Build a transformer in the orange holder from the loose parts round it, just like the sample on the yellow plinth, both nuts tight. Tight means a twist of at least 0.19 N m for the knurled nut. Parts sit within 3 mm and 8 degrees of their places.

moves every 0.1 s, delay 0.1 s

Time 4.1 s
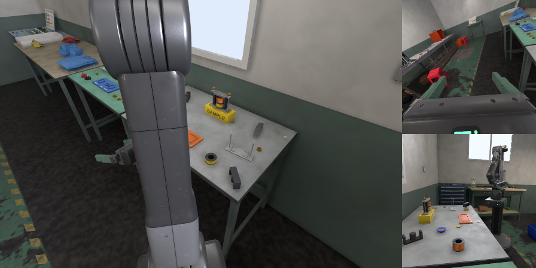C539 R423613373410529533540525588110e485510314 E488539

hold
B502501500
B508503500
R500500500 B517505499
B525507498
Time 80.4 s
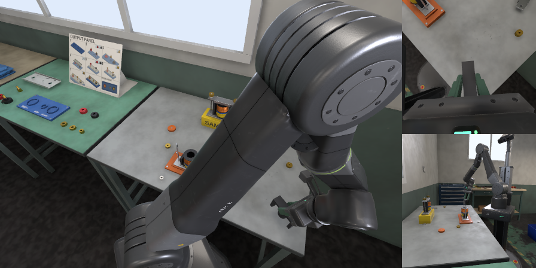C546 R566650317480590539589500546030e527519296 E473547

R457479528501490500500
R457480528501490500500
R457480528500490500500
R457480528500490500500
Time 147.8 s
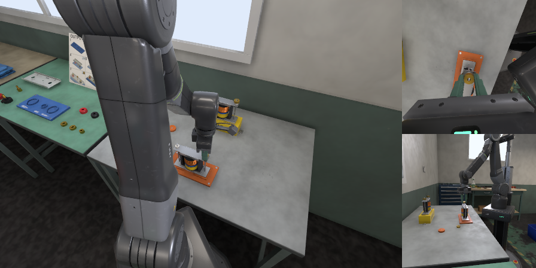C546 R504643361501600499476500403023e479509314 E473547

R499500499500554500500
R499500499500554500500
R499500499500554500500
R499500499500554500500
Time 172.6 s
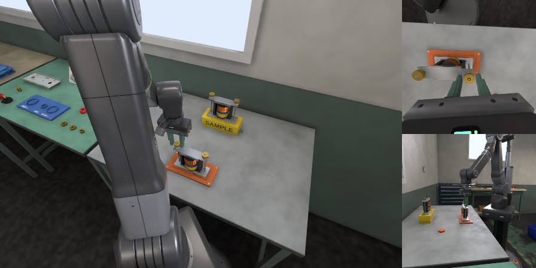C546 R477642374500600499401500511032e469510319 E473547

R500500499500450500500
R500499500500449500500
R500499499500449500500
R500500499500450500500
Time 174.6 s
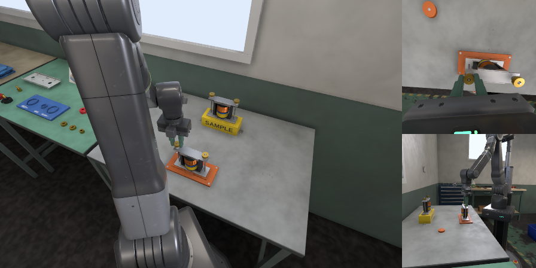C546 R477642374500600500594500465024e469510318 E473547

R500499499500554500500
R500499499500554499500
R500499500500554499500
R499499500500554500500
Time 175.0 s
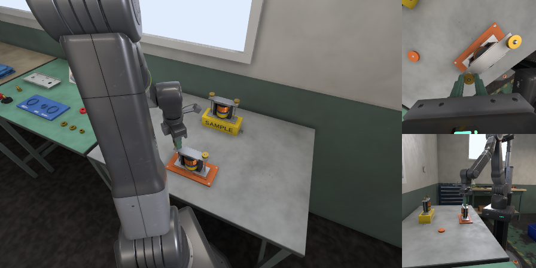C546 R477642374500600500537500407023e469510319 E473547

R499499500500554500500
R499499500500554500500
R499499500500554500500
R499499500500554500500
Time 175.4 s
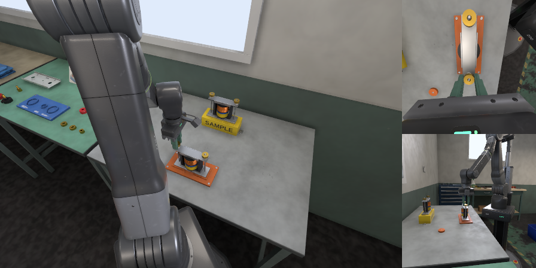C546 R477642374500600500456500410023e469510319 E473547

R499499500500554500500
R500499500500554500500
R500499500500554500500
R500499500499554500500
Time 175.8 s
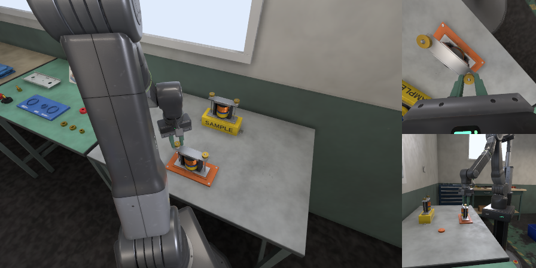C546 R477642374500600500402500482023e469510319 E473547

R500499500500553500500
R500499500500554499500
R500499500500554499500
R500499500500554500500
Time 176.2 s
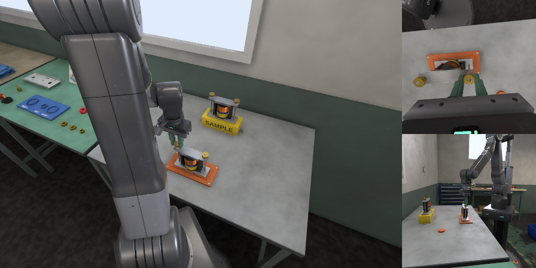C546 R477642374500600499414500551023e469510319 E473547

R500499500500554499500
R500499500500554499500
R500499500500554499500
R500499500500554499500
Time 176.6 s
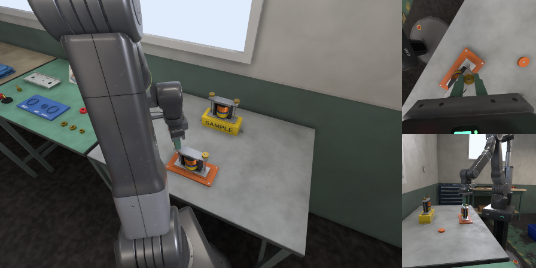C546 R477642374499600499480500598023e469510319 E473547

R500499499500554500500
R500499499500554500500
R500499499500554499500
R500498499500554499500
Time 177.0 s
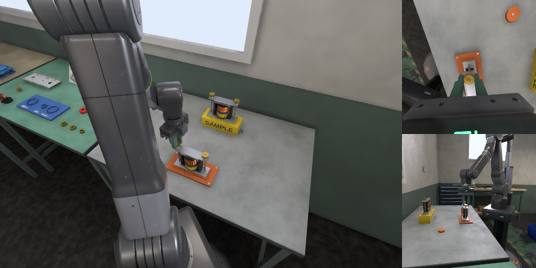C546 R477642374500600500559500581023e469510319 E473547

R500498499500550500510
R500498499500531500509
hold
hold
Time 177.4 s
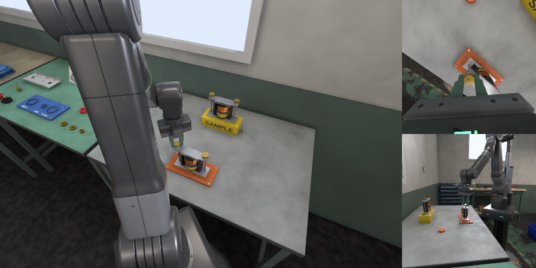C546 R477642374500600500594500535033e469510319 E473547

R500499499
R500500499500500500500
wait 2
R500500500500478500500
R500500500500457500500
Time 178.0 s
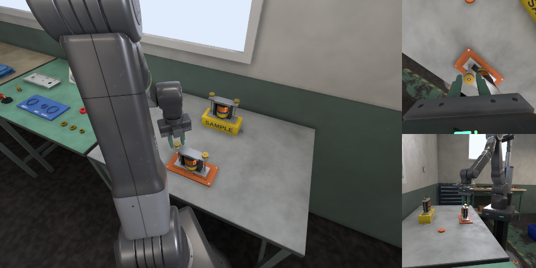C546 R477642374500600500594500535032e469510318 E473547

R500500499500450500500
R499499499500449500500
R499499499500449500500
R500500499500449500500
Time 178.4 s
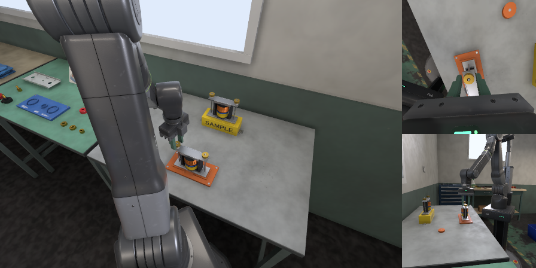C546 R477642374500600500548500588032e469510319 E473547

R500500499500449501500
R500499500500450501500
R500499500500450500500
R500500499500449500500
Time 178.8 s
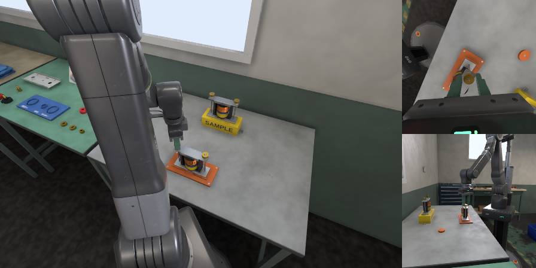C546 R477642374500600500472500596032e469510319 E473547

R500500499500449500500
R500499499500449500500
R500499499500449500500
R500500499500450500500
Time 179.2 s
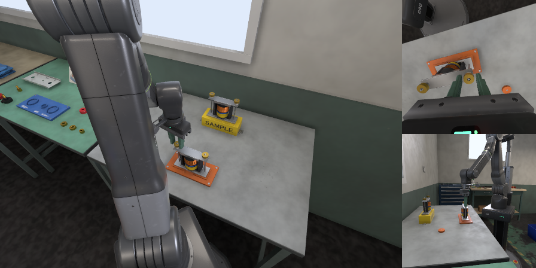C546 R477642374500600500412500548032e469510319 E473547

R500500499500450500500
R500500499500449500500
R500499500500449501500
R500499500500449501500
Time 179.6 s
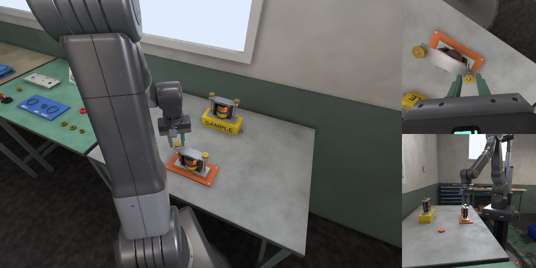C546 R477642374500600500407500463032e469510319 E473547

R500500499500449500500
R500500499501450500500
R499499499501450500500
R500499499500449500500
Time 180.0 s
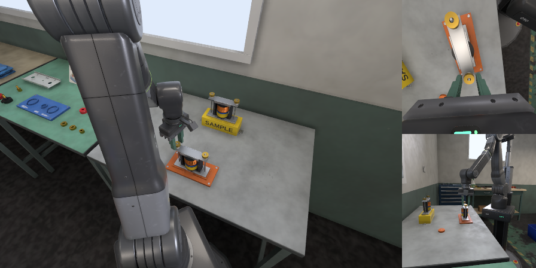C546 R477642374499600500451499413032e469510319 E473547

R500500499500449500500
R500500500500449500500
R500499500500449500500
R500499499500450500500
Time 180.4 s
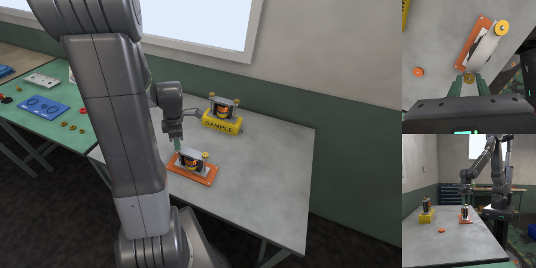C546 R477642374500600499536499407032e469510319 E473547

R500500499501450500500
R499500499501449500500
R500500499500449500500
R500500499500453500468
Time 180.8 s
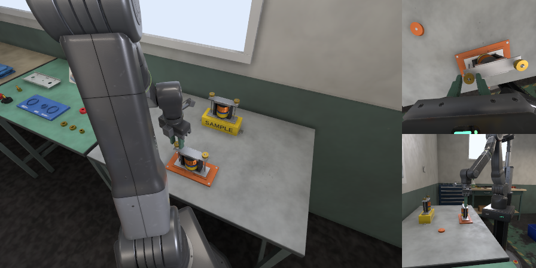C546 R477642374500600500587500450032e469510318 E473547

R500500500500474500500
R500500500500499500500
R500500499500525500500
R500500499500545500500
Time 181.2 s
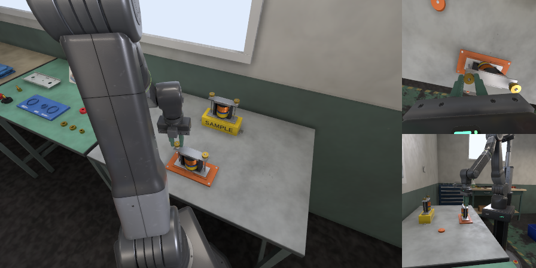C546 R477642374500600500599500487024e469510319 E473547

R500500499500553500500
R500500499500554500500
R500500499500554500500
R500500500500554500500
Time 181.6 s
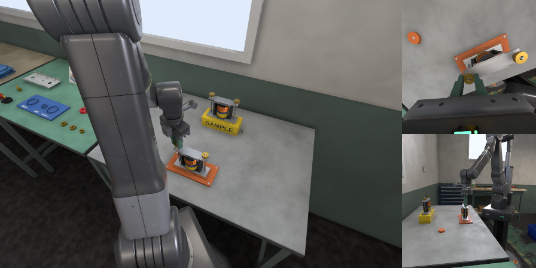C546 R477642374500600500564500423024e469510319 E473547

R500500500500554500500
R499500500500554500500
R499500500500554500500
R500500500500554500500
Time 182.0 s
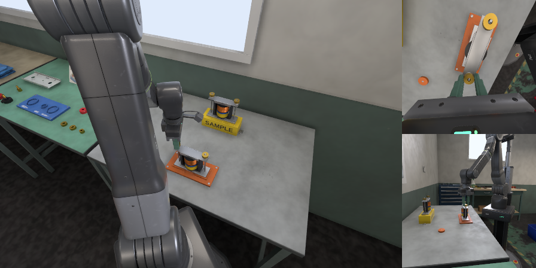C546 R477642374500600500476500403024e469510319 E473547

R500500500500554500500
R500500500500554500500
R500500500500554500500
R500500500500554500500
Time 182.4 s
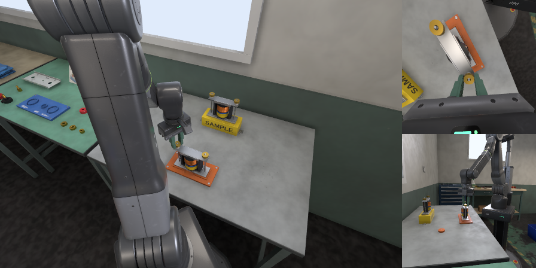C546 R477642374499600500418500443024e469510319 E473547

R500500500500554500500
R500500500500554500500
R500500500500554500500
R500499500500554500500
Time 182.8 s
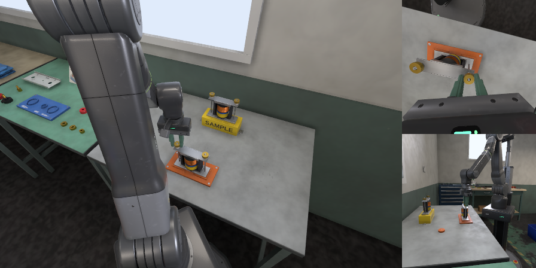C546 R477642374500600500403500523024e469510319 E473547

R500499500500554500500
R500499500500554500500
R500499500500554500500
R500499500500554500500
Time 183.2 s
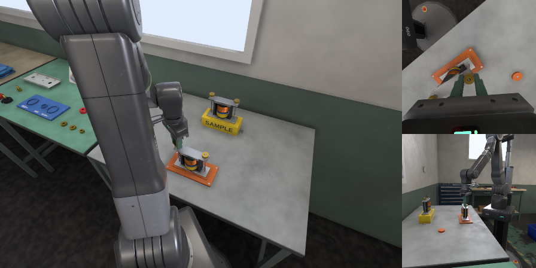C546 R477642374500600500451500587024e469510319 E473547

R500499499500554500500
R500499499500554500500
R500499499500554500500
R500499500500554500500
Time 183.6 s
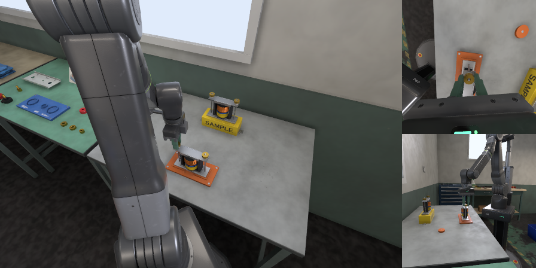C546 R477643374500600500541500591024e469510319 E473547

R500499500500554500500
R500499499500550500510
R500499499500531500508
hold
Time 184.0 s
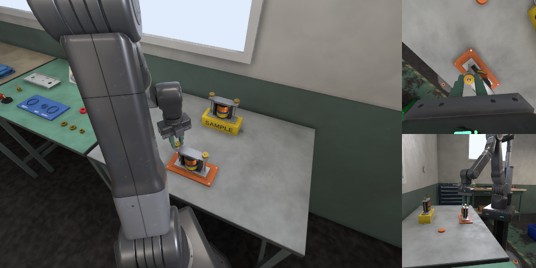C546 R477643374500600500590500543024e469510319 E473547

hold
hold
hold
hold
hold
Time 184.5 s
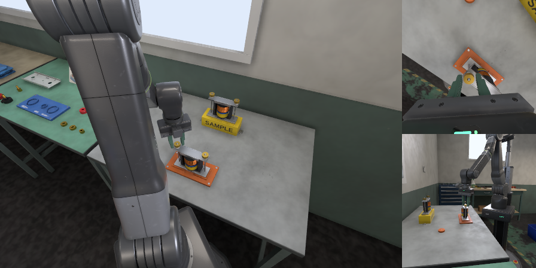C546 R477642374500600500594500535032e469510319 E473547

R500500500500479500500
R500500500500457500500
R500500499500449500500
R499499499500449501500
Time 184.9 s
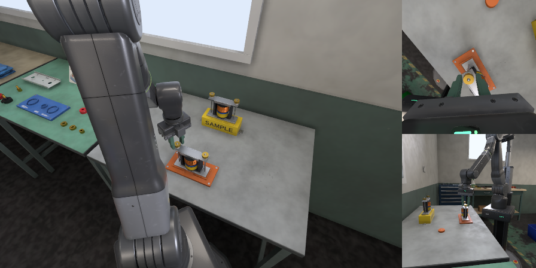C546 R477643374500600500571500570032e469510319 E473547

R499499499500449501500
R500500499500449500500
R500500499500450500500
R500499499500450500500
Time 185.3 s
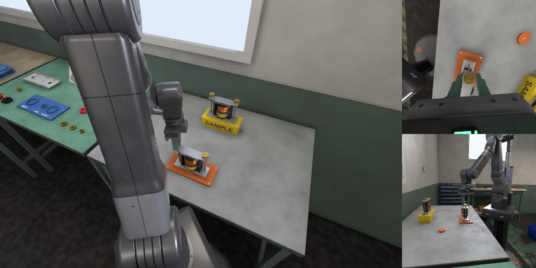C546 R477643374500600500491500600032e469510319 E473547

R500499499500449500500
R500500499500449500500
R500500500500449500500
R500500500500449500500
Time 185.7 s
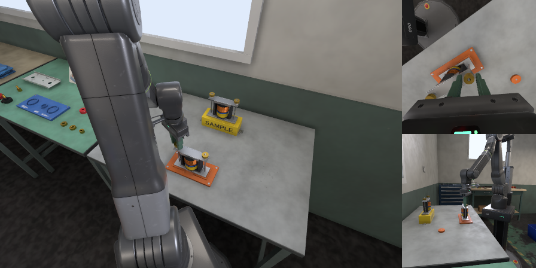C546 R477642374500600500430500572032e469510319 E473547

R500499499500449500500
R500499499500449500500
R500500499500450500500
R500500499500450500500
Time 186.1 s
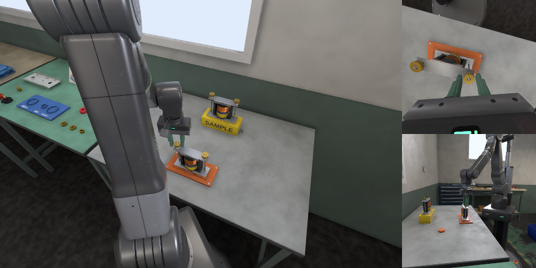C546 R477642374500600500400500501032e469510319 E473547

R500500499500449500500
R500499500500449500500
R500499500500449500500
R500500499500449500500
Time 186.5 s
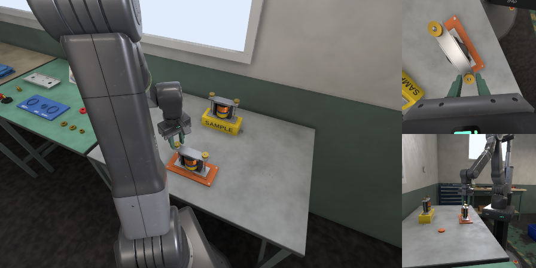C546 R477642374500600500428500431032e469510319 E473547

R500500499500450500500
R499499499500450500500
R499499499500449500500
R500500499500449500500
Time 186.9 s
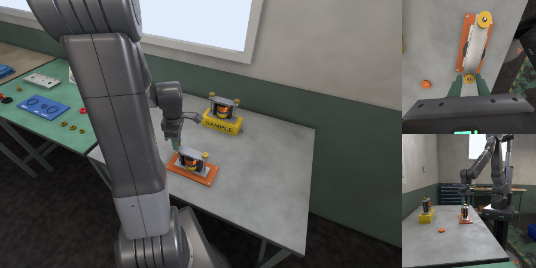C546 R477642374500600500507500400032e469510319 E473547

R500500500500449500500
R500500500500449500500
R500499499500449500500
R500499499500449500500
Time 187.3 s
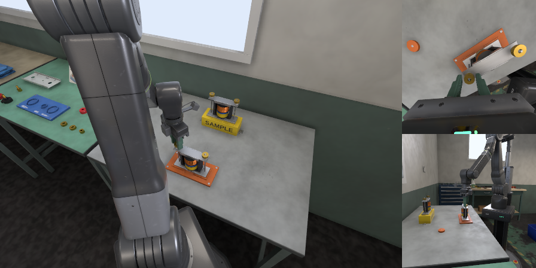C546 R477642374500600500576499435032e469510319 E473547

R500500499500450501500
R500500499500454501468
R500500500500474500500
R500500500501498500500
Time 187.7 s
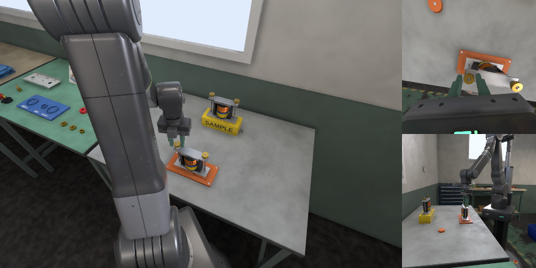C546 R477643374500600500600500490032e469510319 E473547

R500500499501525500500
R500500499500545500500
R500500499500553500500
R499500499500554500500
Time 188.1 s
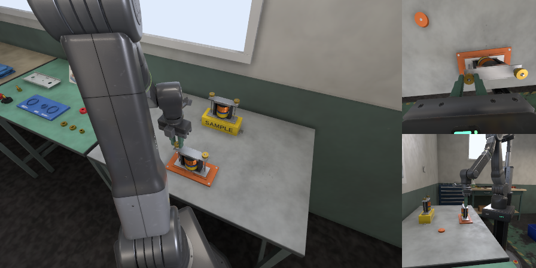C546 R477643374500600500585500447023e469510319 E473547

R499500499500554500500
R499500499500554500500
R499500499500554500500
R499500499500554500500
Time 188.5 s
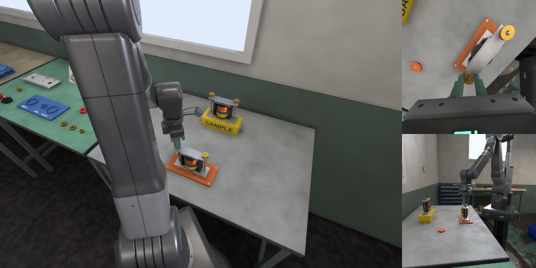C546 R477643374500600500507500400023e469510319 E473547

R499500500500554500500
R499500500500554499500
R499500500500554499500
R499500500500554500500
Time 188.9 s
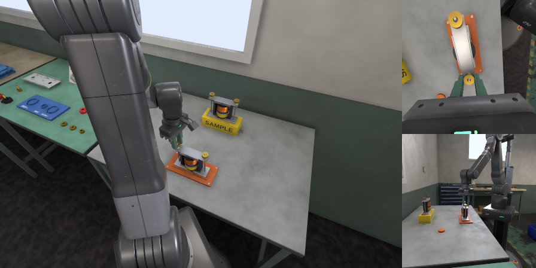C546 R477643374501600499431500427023e469510319 E473547

R499499500501554500500
R499499500501554500500
R500499500501554500500
R500499500500554500500
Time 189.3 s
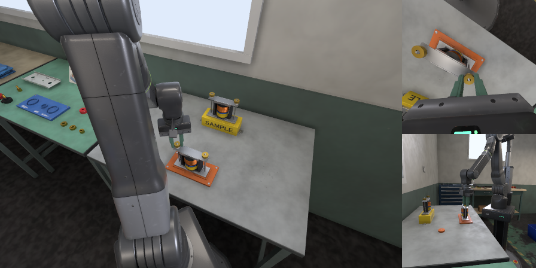C546 R477643374500600500400500491023e469510319 E473547

R500499500500554500500
R500499500500554499500
R500499500500553499500
R500499500500553499500
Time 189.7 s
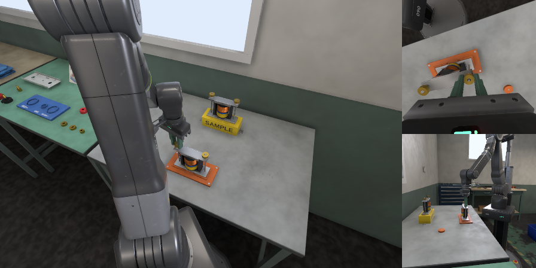C546 R477643374500600499426501568023e469510319 E473547

R500499500500554500500
R500499500501554500500
R500499500500554499500
R500499500500554499500
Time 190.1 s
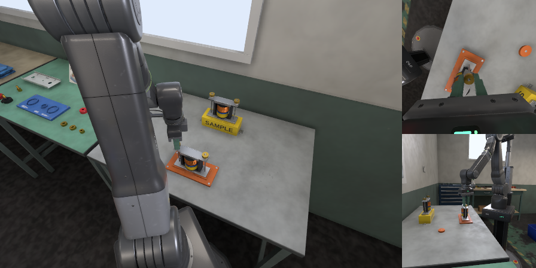C546 R477643374500600499500501600023e469510319 E473547

R500499499501554500500
R500499499501554500500
R500499499500554500500
R500499499500550500510
